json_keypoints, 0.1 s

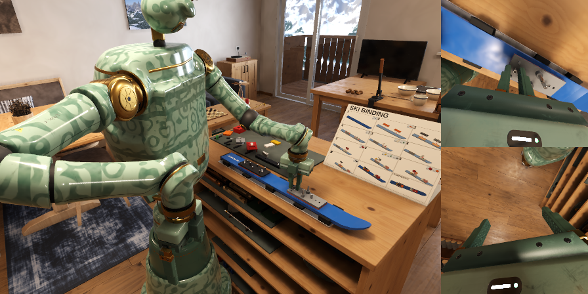R 282 -371 175, 1 0 -100, -1 100 0, 110. L 455 154 58, 0 1 -100, 97 -25 0, 17. Base. Camera 529 -735 653, -35 83 -44, 93 37 -4
{"right": {"points": [280.8, -371.2, 295.2, 282.7, -436.4, 175.3, 281.7, -306.4, 175.1]}, "left": {"points": [455.7, 153.5, 178.4, 473.2, 149.5, 58.4, 437.6, 158.9, 58.5]}, "base": [0.0, 0.0, 0.000]}

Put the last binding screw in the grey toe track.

{"right": {"points": [280.8, -371.3, 295.1, 282.8, -436.4, 175.2, 281.7, -306.4, 175.0]}, "left": {"points": [455.6, 154.8, 187.5, 473.2, 150.8, 67.4, 437.6, 160.2, 67.6]}, "base": [0.1, -0.1, 0.000]}
